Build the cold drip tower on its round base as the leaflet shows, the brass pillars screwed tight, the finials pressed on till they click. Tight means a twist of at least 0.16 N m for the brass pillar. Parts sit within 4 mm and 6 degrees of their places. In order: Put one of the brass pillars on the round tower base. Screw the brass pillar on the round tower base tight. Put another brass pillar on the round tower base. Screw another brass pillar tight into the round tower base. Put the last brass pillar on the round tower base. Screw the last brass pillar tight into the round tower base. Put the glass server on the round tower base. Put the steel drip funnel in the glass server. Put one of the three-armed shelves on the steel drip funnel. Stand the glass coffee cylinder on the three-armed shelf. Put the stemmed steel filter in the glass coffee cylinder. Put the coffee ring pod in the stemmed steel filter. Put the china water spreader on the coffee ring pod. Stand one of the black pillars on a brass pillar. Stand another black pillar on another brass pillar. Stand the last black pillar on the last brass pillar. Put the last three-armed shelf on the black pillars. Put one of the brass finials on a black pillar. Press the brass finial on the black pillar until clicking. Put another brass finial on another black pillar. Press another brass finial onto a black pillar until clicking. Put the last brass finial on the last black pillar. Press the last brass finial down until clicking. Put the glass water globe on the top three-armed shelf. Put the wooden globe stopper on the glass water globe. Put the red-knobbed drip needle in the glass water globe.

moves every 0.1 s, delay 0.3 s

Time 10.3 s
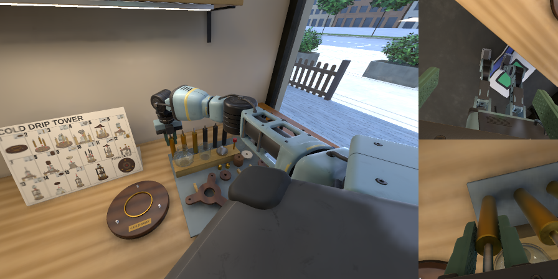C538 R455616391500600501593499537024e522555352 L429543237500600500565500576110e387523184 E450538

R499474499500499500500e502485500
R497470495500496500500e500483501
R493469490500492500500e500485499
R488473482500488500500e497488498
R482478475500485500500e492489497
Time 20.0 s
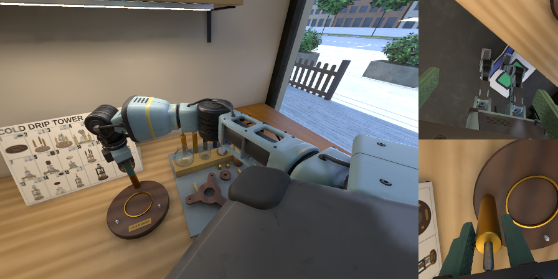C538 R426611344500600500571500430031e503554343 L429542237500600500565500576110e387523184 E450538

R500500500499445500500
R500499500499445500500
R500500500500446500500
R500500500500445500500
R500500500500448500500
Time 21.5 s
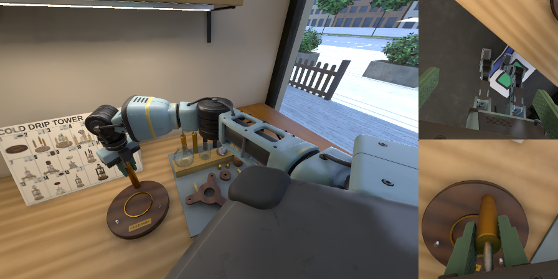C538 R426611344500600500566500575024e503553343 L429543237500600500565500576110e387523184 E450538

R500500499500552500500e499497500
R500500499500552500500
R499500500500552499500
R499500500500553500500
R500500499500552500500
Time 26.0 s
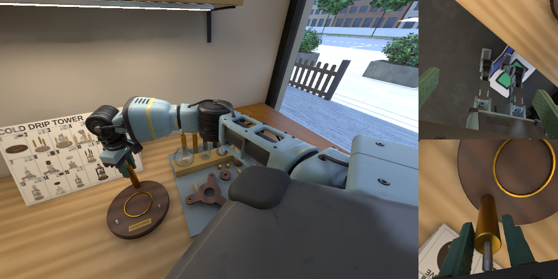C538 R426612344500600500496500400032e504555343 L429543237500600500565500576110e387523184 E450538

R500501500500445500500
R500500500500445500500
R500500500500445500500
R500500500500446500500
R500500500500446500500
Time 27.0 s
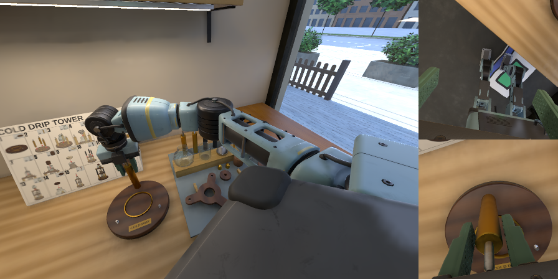C538 R426612344500600500589500546032e503553343 L429543237500600500565500576110e387523184 E450538

R500500500500477500485
R500500500500496500500
R500500500500514500500
R500500500500532500500
R500500500500545500500
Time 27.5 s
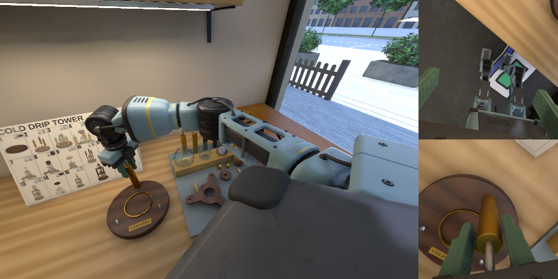C538 R426612344500600500528500596032e504553343 L429543237500600500565500576110e387523184 E450538

R500500499500551500500e499497500
R500500499500552500500
R500500499500552500500
R500500499500552500500
R500500499500552500500
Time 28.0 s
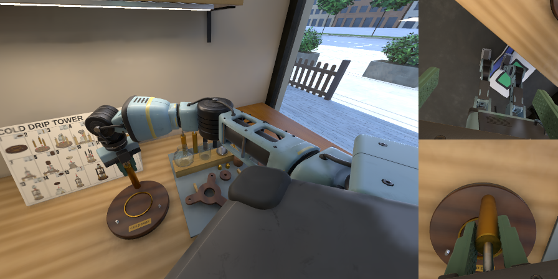C538 R426612344500600501579500561024e504553343 L429543237500600500565500576110e387523184 E450538

R499500499500552500500
R499500499500552500500
R499500499500553500500
R499500499500553500500
R499500499500552500500
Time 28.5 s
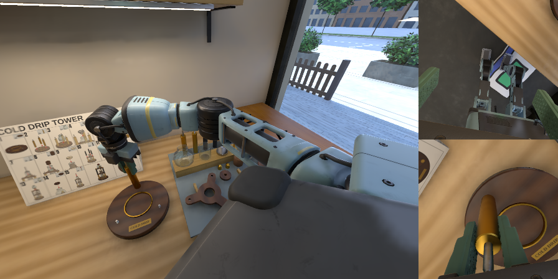C538 R426612344500600501594500466024e503553343 L429543237500600500565500576110e387523184 E450538

R499500499500552500500
R499500499500552500500
R499500500500552500500
R499500500500553500500
R499500500500552500500
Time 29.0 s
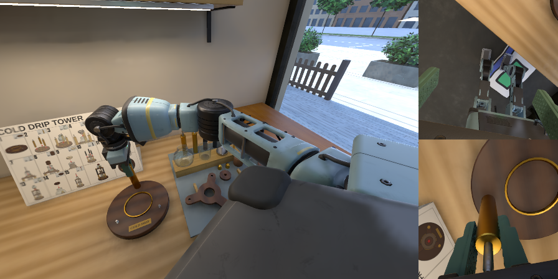C538 R426612344500600500523500403024e503554343 L429542237500600500565500576110e387523184 E450538

R499500500500552500500
R499500500500552500500e500498500
R499500500500553500500
R499500500500553500500
R499500500500552500500
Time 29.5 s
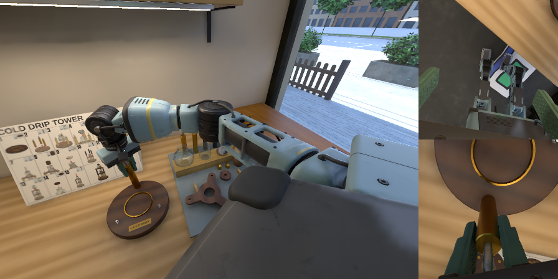C538 R426612344500600500431500428024e503555343 L429543237500600500565500576110e387523184 E450538

R499500500500552500500
R499500500500552500500
R500500500500552500500
R500500500500552500500
R500500500500552500500
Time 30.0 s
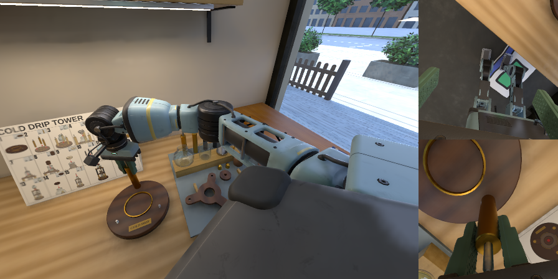C538 R426612344500600500402500520024e504555343 L429542237500600500565500576110e387523184 E450538

R500500500500549500500
R500500500500531500500
hold
hold
hold
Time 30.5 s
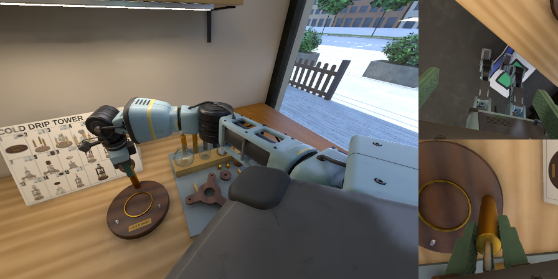C538 R426612344500600500461500592024e504556343 L429542237500600500565500576110e387523184 E450538

R500500500500492500510
R500500500500482500508
R500500500500466500500
R500500500500453500500
R500500500500447500500
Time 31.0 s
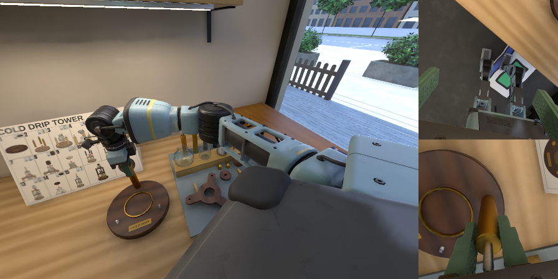C538 R426612344500600500465500594024e504556343 L429542237500600500565500576110e387523184 E450538

R500500500500445500500
R500500500500445500500
R500500500500445500500
R500500500500445500500
R500500500500445500500
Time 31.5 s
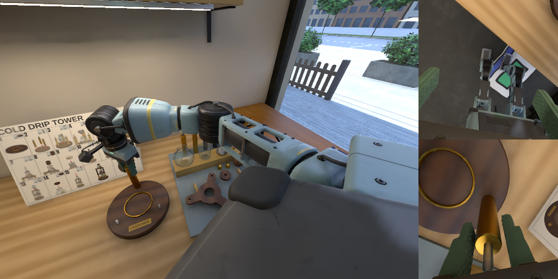C538 R426612344500600500406500535032e504556343 L429542237500600500565500576110e387523184 E450538

R500500500500445500500e499495500
R500500500500445500500
R500500500500446501500
R500500500500446501500
R500500501500445500500
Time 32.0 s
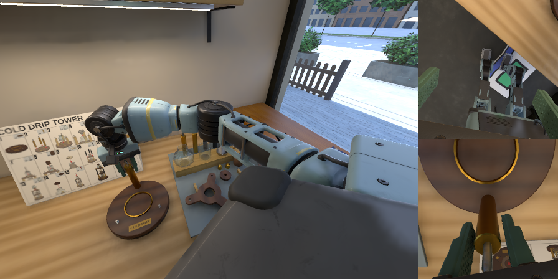C538 R426612344500600500423500436032e503555343 L429543237500600500565500576110e387523184 E450538

R500500500500445500500
R500500499500445500500
R500499500500446500500
R500500500500445500500
R500500500500445500500
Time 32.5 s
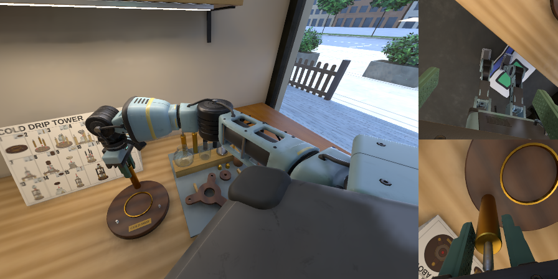C538 R426612344500600500517500401032e504554343 L429543237500600500565500576110e387523184 E450538

R500500500500446500500
R500500501500445500500
R500500500500445500500
R500500500500446500500
R500500500500445500500
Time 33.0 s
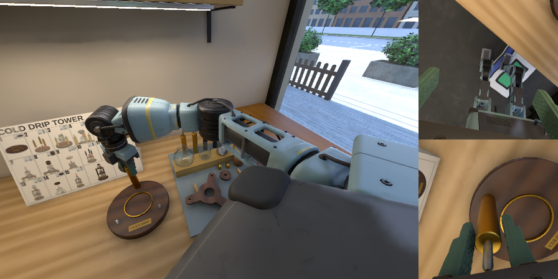C538 R426612344500600500594500465032e504554343 L429543237500600500565500576110e387523184 E450538

R500500500500445500500
R500500500500445500500
R500500500500448500500
R500500500500461500500
R500500500500477500485
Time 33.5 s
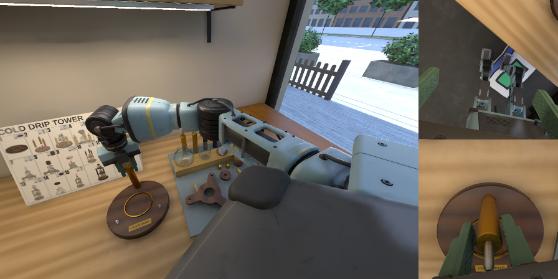C538 R426612344499600500577500564032e504554343 L429543237500600500565500576110e387523184 E450538

R500500500500496500500
R500500500500514500500
R500500500500532500500e499497500
R500501500500546500500
R500501500500551499500
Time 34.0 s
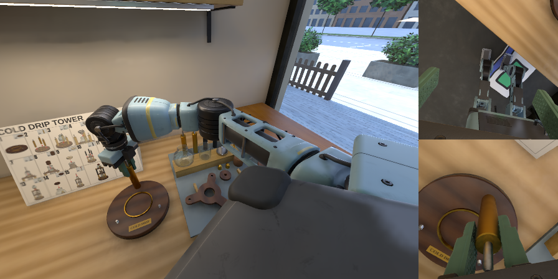C538 R426612344499600500530500595024e504553343 L429543237500600500565500576110e387523184 E450538

R500501500500552499500
R500500499500552500500
R500500499500552500500
R500500499500552500500
R500500499500552500500
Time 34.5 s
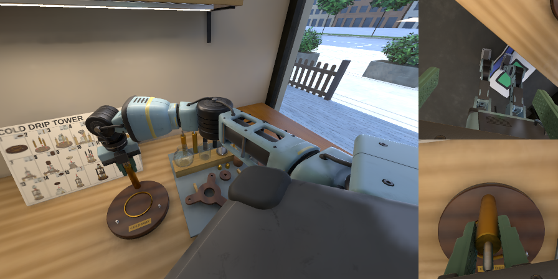C538 R426612344500600500590500543024e503553343 L429543237500600500565500576110e387523184 E450538

R499500499499552500500
R499500499499552500500
R499500499500552500500
R499501499500552500500
R499501500499553500500
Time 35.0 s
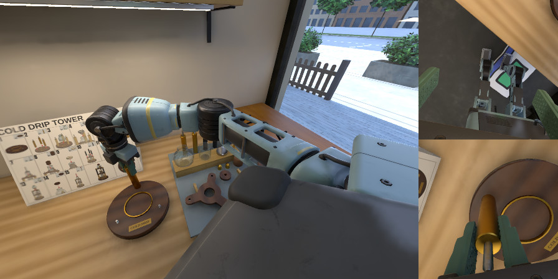C538 R426612344500600500585500448024e504554343 L429543237500600500565500576110e387523184 E450538

R499501500499552500500e500498500
R499501500500552500500
R499501500500552500500
R499500500500552500500
R499500500500553500500
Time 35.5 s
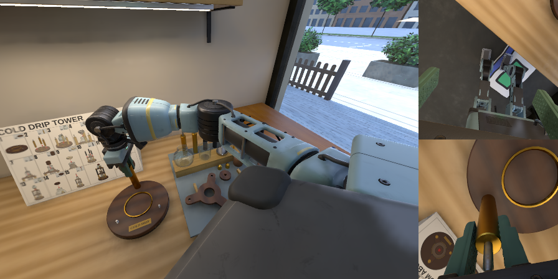C538 R426612344500600500503500400024e503554343 L429543237500600500565500576110e387523184 E450538

R499500500500553500500
R499500500500552500500
R499500500500552500500
R499500500500552500500
R499500500500552500500
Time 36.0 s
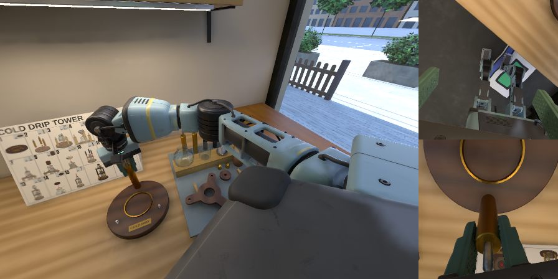C538 R426612344500600500417500444024e503555343 L429543237500600500565500576110e387523184 E450538

R499500500500552500500
R499500500500552500500
R500500500500552500500
R500500500500552500500
R500500500500549500500
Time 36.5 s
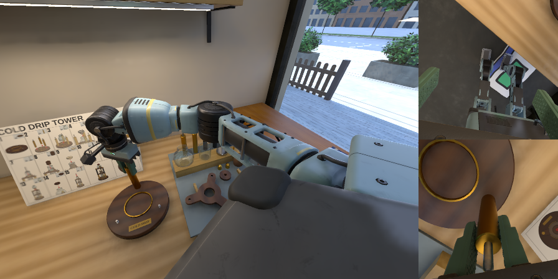C538 R426612344500600500408500538024e503556343 L429543237500600500565500576110e387523184 E450538

R500500500500531500500
hold
hold
hold
R500500500500492500510
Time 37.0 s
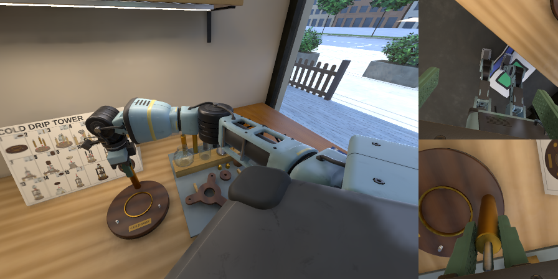C538 R426612344500600500468500595024e504557343 L429543237500600500565500576110e387523184 E450538

R500500500500482500508
R500500500500468500500
R500500500500456500500
R500500500500450500500
R500500501500449500500
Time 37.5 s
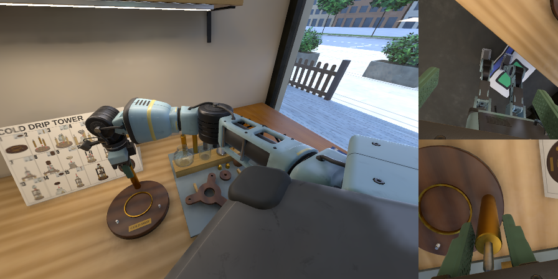C538 R426612344500600500457500590033e504557343 L429543237500600500565500576110e387523184 E450538

R500500501500449500500
R500500500500449500500e501495501
R500500499500449500500
R500500500500449500500
R500500500500449500500
